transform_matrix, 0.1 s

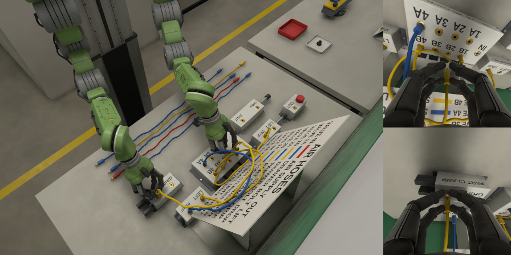R 571 -293 76, 44 4 -90, -15 99 -3, 4, tips 19 -10 146, 18 10 147, -18 12 147, -18 -12 147. L 657 -17 136, 43 13 -89, -29 96 0, 5, tips 18 10 146, 18 -10 147, -18 -12 147, -18 12 147. Base. Camera 903 -415 939, -41 38 -83, 69 72 -1
right matrix: -0.888 -0.149 0.436 0.571 -0.145 0.988 0.042 -0.293 -0.437 -0.026 -0.899 0.076; gripper: 0.004; thumb: 0.019 -0.010 0.146; index: 0.018 0.010 0.147; middle: -0.018 0.012 0.147; ring: -0.018 -0.012 0.147
left matrix: -0.857 -0.288 0.427 0.657 -0.256 0.958 0.132 -0.017 -0.448 0.004 -0.894 0.136; gripper: 0.005; thumb: 0.018 0.010 0.146; index: 0.018 -0.010 0.147; middle: -0.018 -0.012 0.147; ring: -0.018 0.012 0.147
base: 0.000 0.000 0.000

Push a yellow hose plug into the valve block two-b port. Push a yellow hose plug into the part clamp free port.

right matrix: -0.889 -0.150 0.432 0.570 -0.145 0.988 0.044 -0.293 -0.434 -0.023 -0.901 0.074; middle: -0.018 -0.023 0.126; ring: -0.018 0.023 0.126
left matrix: -0.858 -0.289 0.424 0.657 -0.256 0.957 0.134 -0.019 -0.445 0.006 -0.896 0.160; middle: -0.018 0.024 0.125; ring: -0.018 -0.020 0.130
